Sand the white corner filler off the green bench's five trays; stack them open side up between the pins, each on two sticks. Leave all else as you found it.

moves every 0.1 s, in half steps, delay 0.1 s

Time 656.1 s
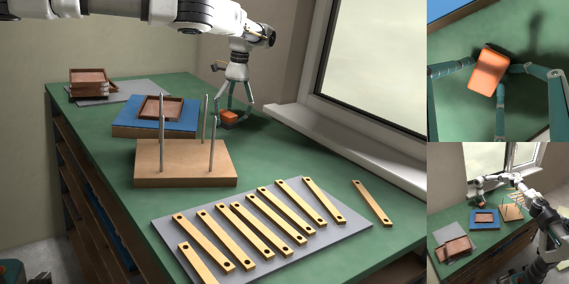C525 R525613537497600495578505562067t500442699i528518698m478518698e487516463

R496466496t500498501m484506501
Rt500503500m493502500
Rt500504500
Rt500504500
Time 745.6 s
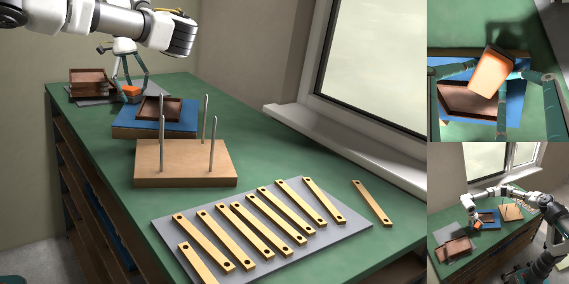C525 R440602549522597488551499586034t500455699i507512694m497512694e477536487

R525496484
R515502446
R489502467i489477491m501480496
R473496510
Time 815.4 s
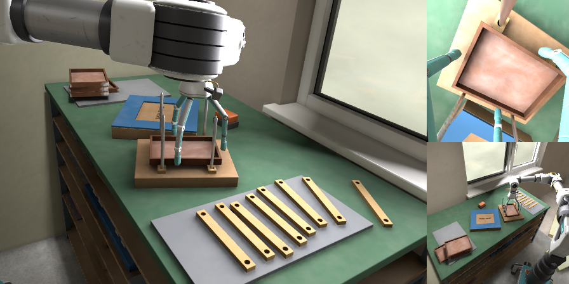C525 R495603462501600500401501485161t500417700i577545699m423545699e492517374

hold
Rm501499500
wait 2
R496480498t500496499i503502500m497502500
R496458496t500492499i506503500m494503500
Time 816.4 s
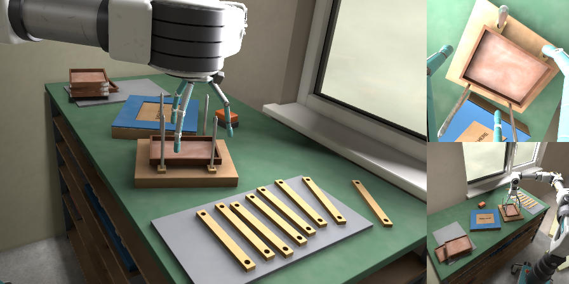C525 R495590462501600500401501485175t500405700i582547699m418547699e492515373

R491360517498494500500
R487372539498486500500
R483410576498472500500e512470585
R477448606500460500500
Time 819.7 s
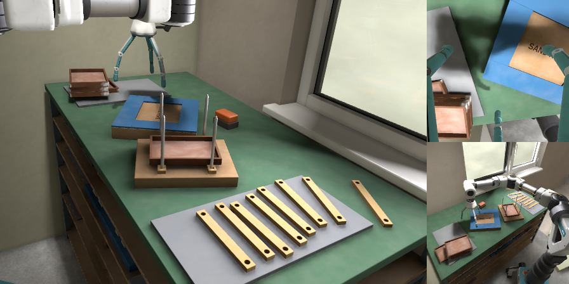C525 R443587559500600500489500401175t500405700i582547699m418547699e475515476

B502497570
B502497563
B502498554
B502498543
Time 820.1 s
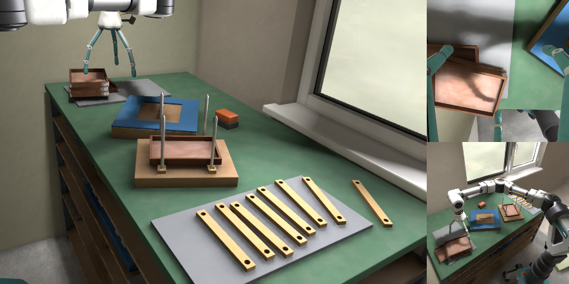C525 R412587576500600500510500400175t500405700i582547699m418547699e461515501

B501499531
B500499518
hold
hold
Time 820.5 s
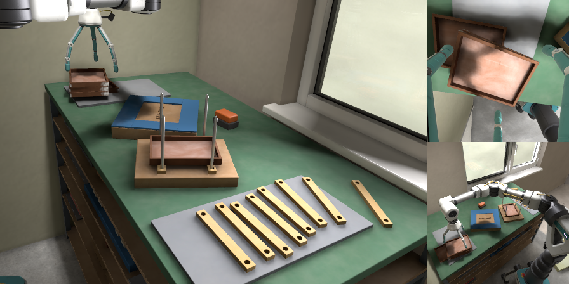C525 R396587581500600500519500402175t500405700i582547699m418547699e452515511

hold
hold
hold
R485486507500494500500
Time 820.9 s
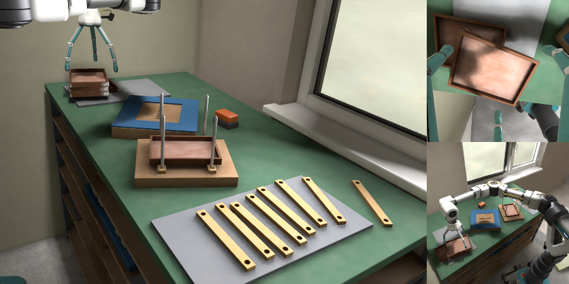C525 R396587581500600501519501402175t500405700i582547699m418547699e452515511

R473474516500486500500
R464466523500482500500
R464466523500482500500
R475476514500488500500
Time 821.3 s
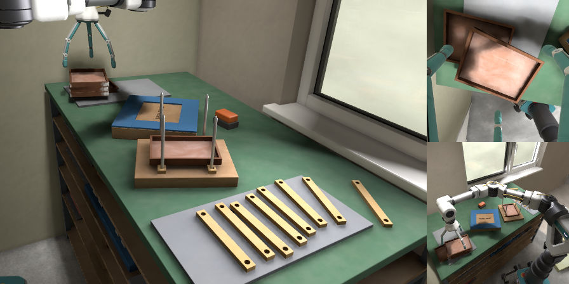C525 R392584584500600500526500404175t500405700i582547699m418547699e449513513

hold
R494494501
R498496498502498500500
hold
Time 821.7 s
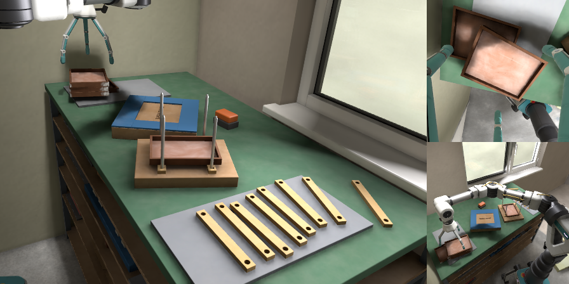C525 R390582586500600500530500405175t500405700i582547699m418547699e445512515

hold
hold
R498516496500498498500
R496538496500496498500
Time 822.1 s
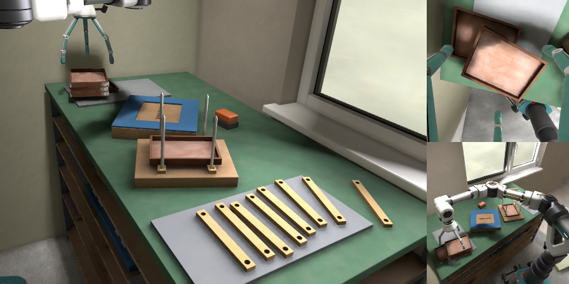C525 R390582586500600501531501405175t500405700i582547699m418547699e446512515

R495562494498494498500
R497574494
R498566496500496500500
R498552496
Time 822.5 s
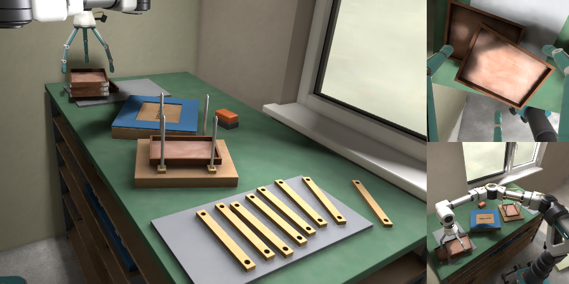C525 R390592585501600500533500406175t500405700i582547699m418547699e445516515

R498528496
hold
hold
hold
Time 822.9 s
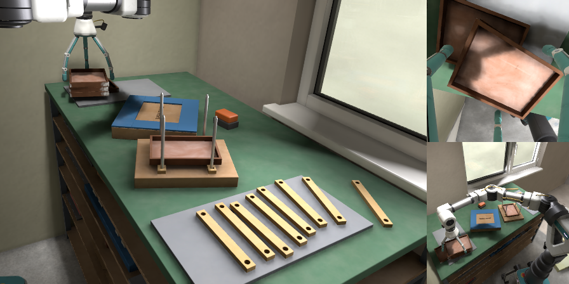C525 R390597585500600500534500406175t500405700i582547699m418547699e445519515

hold
Rt500505500i494497500m505497500
Rt500511500i490494500m510494500
Rt500511500i489494500m510494500
Rt500511500i489494500m510494500
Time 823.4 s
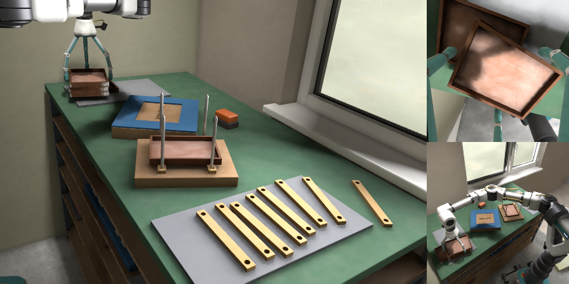C525 R390597585500600500534500406157t500414700i573542699m426542700e445519515

Rt500511500i489494500m504498500
Rt500506500i500501500m499501500
Rt500502501i492496502m511495502
Rt500505502i485492503m522489504
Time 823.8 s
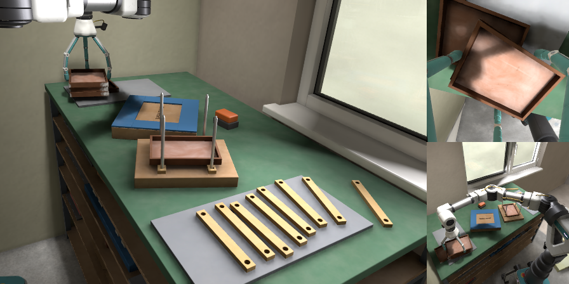C525 R390597585500600500534500406148t500423700i570540699m427542699e445519515

Rt500510502i477488503m526486504
Rt500511501i477491503m524489503
Ri476493502m523491502
R498498498
Ri477493502m522492502
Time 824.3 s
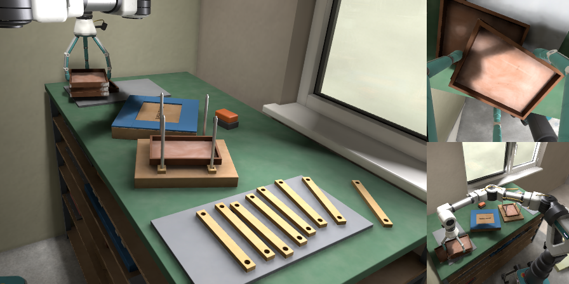C525 R390597585500600500534500406144t500424700i569538700m430538700e445519515

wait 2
R500480498i477492502m524492502
R505464493
R530456475500504500500t500508501i477493502m524493503
R558462455500508500500
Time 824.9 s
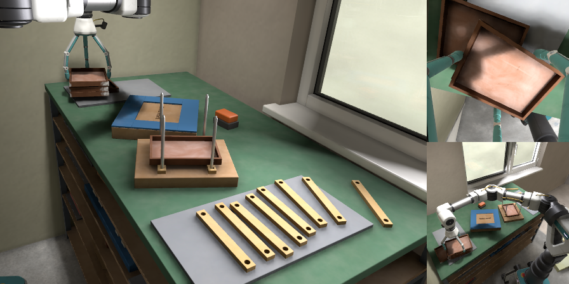C525 R390595585500600500534500406144t500425700i569539700m429539699e445518515

R587476436500512500500
R604486424500514500500
R611494420498514500500i477494502m524494503
R611496418498514500500
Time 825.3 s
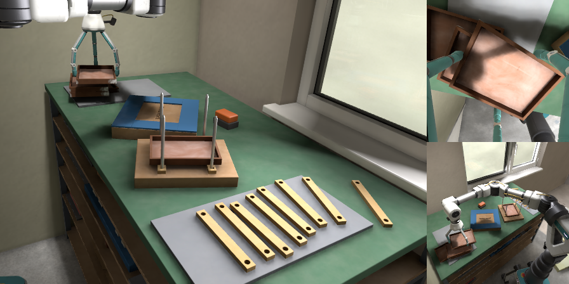C525 R402591577500600501529501404144t500425700i568539699m429539699e459516507

R611496418498514500500
R611496418500514500500t500506501m525494503
R611498418500514500500
R611500418498516500500i476494503
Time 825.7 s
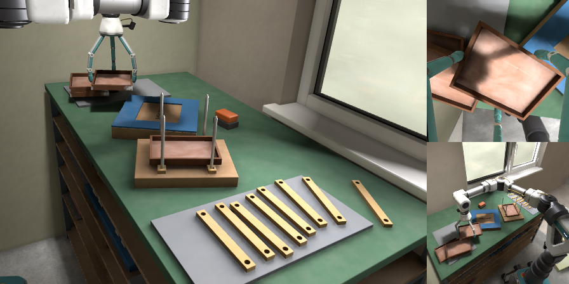C525 R421591564500600501521501402144t500426700i568540699m429540699e475517492

R611502418498516500500
R611502418498514500500t500505501
R611504418500514500500i475494502
R609508420498514498500
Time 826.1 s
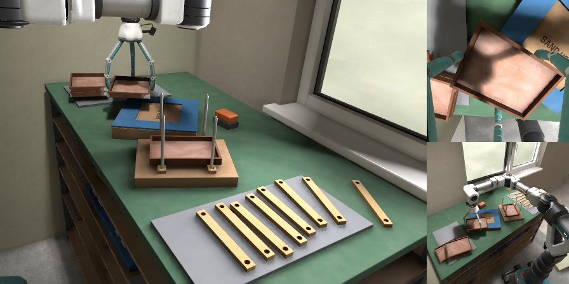C525 R440591551500600501512501401144t500426701i569540700m430541699e487516475

R603512422498514498500t500504501
R596514429498514498500
R577512443
R556510457500508500500m526494503
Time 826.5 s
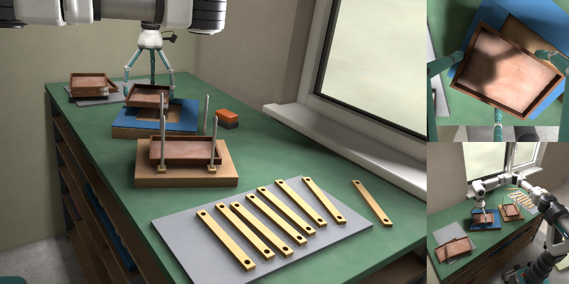C525 R457594538500600500504500400144t500426701i569540700m429541699e495515457

R530506475
hold
R502498496
hold
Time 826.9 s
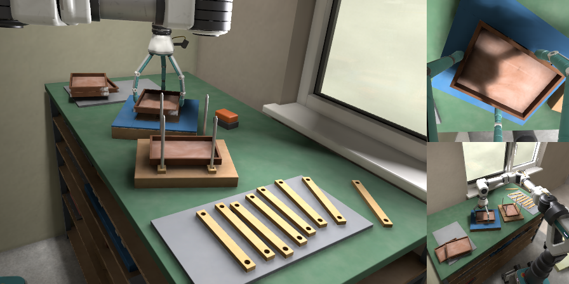C525 R465596533500600500501500400144t500426701i569540700m430541699e497515449

hold
R500506504504498496500
R501518510507498491500
R501526510
R499526506505498493500t499503500
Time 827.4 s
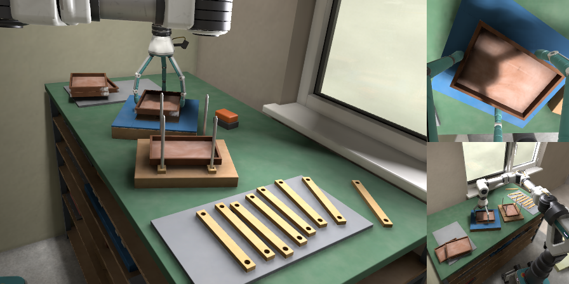C525 R465597534502600502501502400144t500426701i569540700m430541699e497515450

R498520500
R496512496
R493504493
R491500491
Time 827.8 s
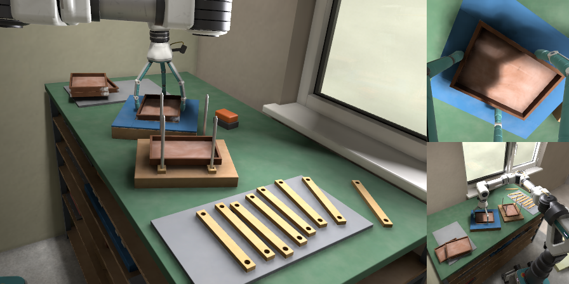C525 R466601535505600504502504400144t500426701i569540700m430541699e497515450

R491498491
R493498491
R495498492498500502500
hold
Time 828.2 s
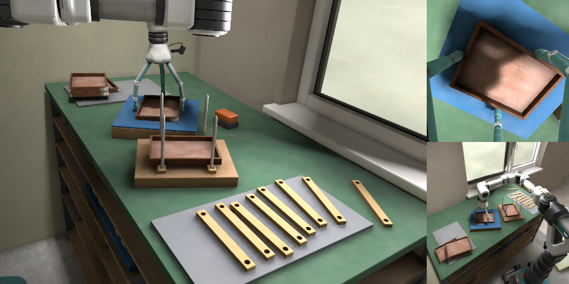C525 R465602534505600504502504400144t500425700i569539700m430540700e497515450

R499500494
R499500494500500502500
R499500494500500504500
R499500494
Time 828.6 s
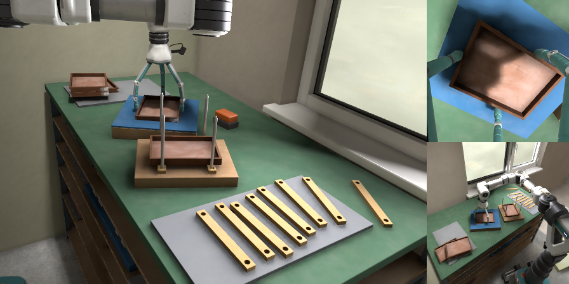C525 R465602534504600504502504400144t500424700i569539700m430540700e497515450

R502502496
R502502496500500502500
hold
hold
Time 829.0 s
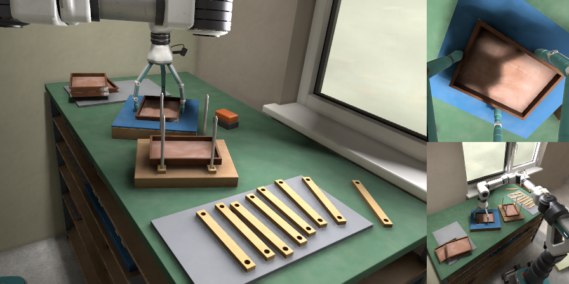C525 R465602534502600504502504400144t500424700i569539700m430540700e497515449

hold
R498496498
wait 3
R498496498500500500500
hold
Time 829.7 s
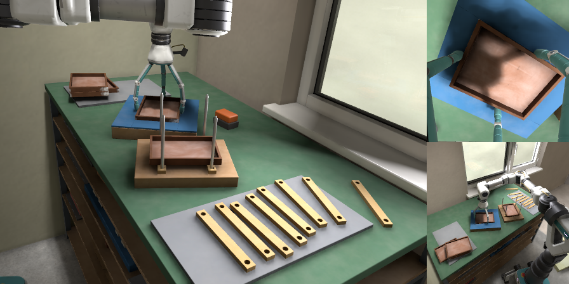C525 R465602534501600504502504400144t500424700i569539700m430540700e497515449

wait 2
Rt500503500i483496502m517496502
Rt500501500i495499501m505499501
Rt500499500i501500500m499500500
Rt500498500i501501500m499501500
Rt500498500i501501500m499501500
Rt500497500i501502500m498502500
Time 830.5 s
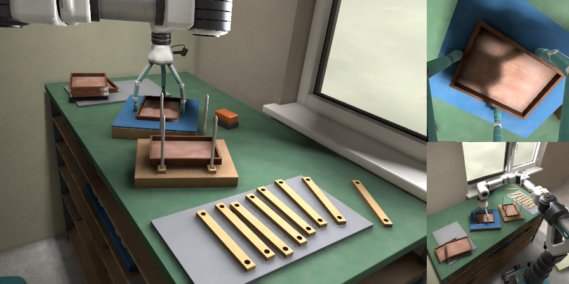C525 R465602534501600504502504400148t500423700i571539699m428541700e497515449

Rt500492500i505504500m495504500
Rt500489500i507505500m493505500
Rt500491499m496503500
hold
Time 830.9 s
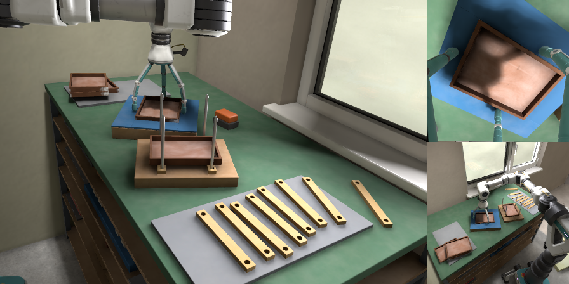C525 R465602534501600504502504400166t500412700i578545699m421546699e497515449

hold
Rt500499500
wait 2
R498494496t500501500i499500500
R500478496t500507500i494497500m505497500
R504460496t500512500i489494500m510494500
R524446496500510500500t500512500i490494500m510494500
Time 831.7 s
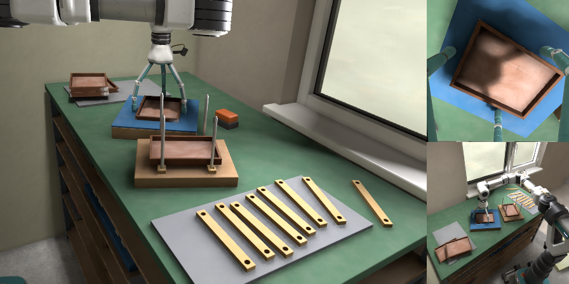C525 R465602534501600504502504400165t500412700i577544699m423545700e497515449

R550446496500524500500t500512500i490494500m510494500
R578460497498538500500t500512500i489494500m510494500
R596476497498544502500t500512500i489494500m510494500
R604490497498548502500t500512500i489494500m510494500
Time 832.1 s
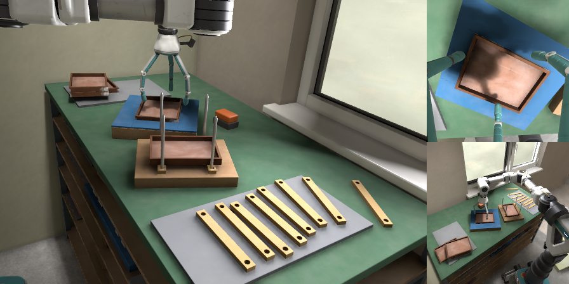C525 R472594534501600504491504400131t500429700i562536699m437537700e497514446

R608494496498550500500t500512500i489494500m510494500
R608498496498552500500t500511500i490494500m510494500
R608498498498552500500t500505500i496497500m504498500
R608500498500552500500t500503500i497498500m504498500
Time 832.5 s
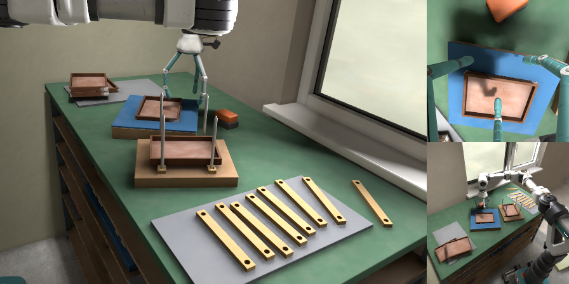C525 R489593534501600502464502407100t500445700i548528699m450529700e498513443

R606502498500550500500t500503500i496498500m504498500
R602506497500548500500t500508499i490494499m510494499
R594508498498544500500t500501500i499499500m501499500
R574510497500536500500t500497500i503502500
